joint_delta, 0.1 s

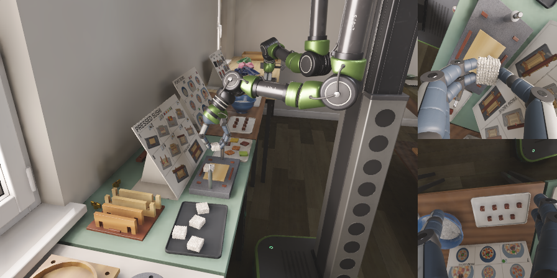R joints 64 -15 116 -24 -68 -142, 195 -543 1010, 0 0 -100, 16 99 0, 126, tips 0 -75 146, 12 74 147, -12 74 147. L joints -28 -7 99 -32 -66 -126, 441 89 951, 0 1 -100, 94 34 0, 27, tips 0 23 145, 12 -21 146, -12 -22 146. Torso joints 838. Base. Camera 383 1096 1428, 7 -91 -41, -100 -8 0

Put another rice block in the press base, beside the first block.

Rt500500500 L450539403569630370485t500493498i500506499m500505499 B500500500
